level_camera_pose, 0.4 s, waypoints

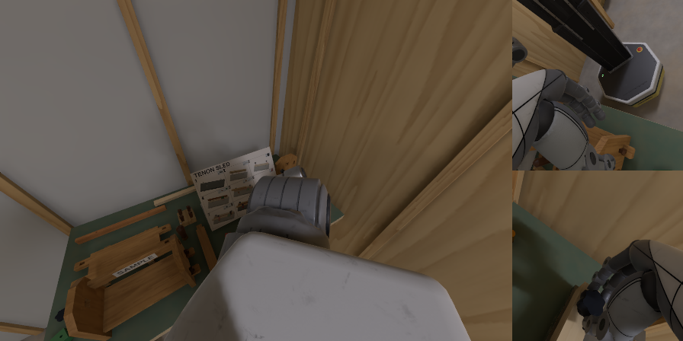R 249 688 575, 0 100 0, 86 0 51, 26, tips 15 31 133, 27 75 135, 7 71 134, -11 46 60. L -519 457 -22, -27 95 18, -95 -29 10, 44, tips 14 -21 134, 25 -81 135, 7 -81 136, -11 -44 71. Base. Head -75 42. Camera 1596, 0 67 75, 100 0 0
R562672394500600500586500551026t500500500i500500500m500500500r500500500 L370614245473595518405471510044t500500500i500500500m500500500r500500500 B500500500 E500500

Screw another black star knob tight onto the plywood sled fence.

R562672394500600500586500551033t500495500i500505500m500505500r500499501 Li500499500r500500499
